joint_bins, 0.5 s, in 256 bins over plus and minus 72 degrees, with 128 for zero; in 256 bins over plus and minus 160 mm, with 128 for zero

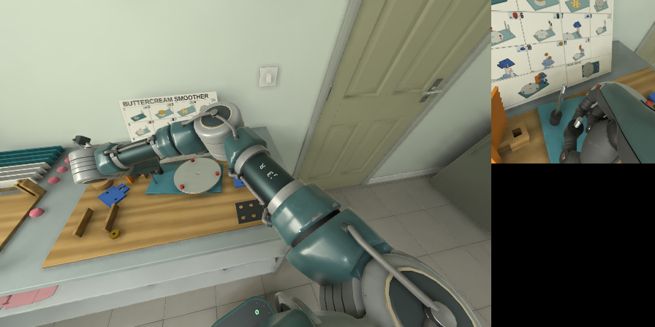R joints 94 -1 -106 71 59 -94 148, 648 82 98, 35 12 -93, 39 -92 3, 8, tips 18 30 107, 18 62 108, 6 45 62, -10 43 56, -22 42 51. Torso joints 708. Base. Head -29 46. Camera 125 -40 550, 61 -33 -72, -48 -88 0

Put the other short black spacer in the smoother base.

112 128 136 124 110 126 126 0 128 128 128 128 128 128 128 128 128 128 128 128 128 128 128 127 128 128 128 128 128
